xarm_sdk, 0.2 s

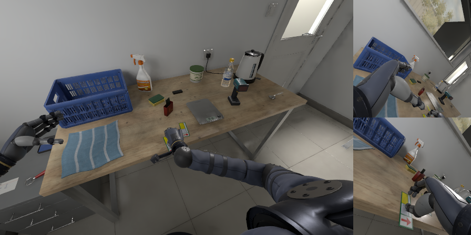R 537 -161 24, 46 -6 -89, 88 -11 46, 24, tips 15 28 124, 24 67 125, 7 67 125, -10 40 66, -21 39 59. L 563 216 251, 12 -99 -10, -97 -9 -21, 96, tips 15 12 123, 21 -106 124, 4 -106 125, -13 -107 122, -28 -104 102. Camera 125 -31 591, 67 -28 -69, -38 -92 0
right.set_servo_cartesian([537.2, -161.0, 23.9, 152.6, -0.2, 82.7])
right.set_gripper_position(214)
right.move_thumb(15.5, 27.8, 123.9)
right.move_index(23.8, 66.9, 125.4)
right.move_middle(6.8, 67.0, 124.9)
right.move_ring(-10.2, 40.5, 66.3)
right.move_little(-21.5, 38.8, 59.3)
left.set_servo_cartesian([562.7, 215.5, 251.4, -116.5, -76.7, -147.4])
left.set_gripper_position(850)
left.move_thumb(15.0, 11.9, 123.1)
left.move_index(21.1, -105.6, 124.2)
left.move_middle(4.0, -106.2, 125.3)
left.move_ring(-12.6, -106.9, 121.5)
left.move_little(-28.1, -104.4, 102.2)

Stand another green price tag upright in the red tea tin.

right.set_servo_cartesian([528.5, -161.7, 30.8, 152.1, 0.0, 82.2])
right.set_gripper_position(258)
right.move_thumb(14.4, 23.2, 124.5)
right.move_index(23.8, 66.7, 125.4)
right.move_middle(6.8, 67.1, 124.9)
right.move_ring(-10.3, 40.4, 65.6)
right.move_little(-20.8, 38.9, 58.5)
left.set_servo_cartesian([563.3, 215.6, 251.1, -116.7, -76.7, -147.1])
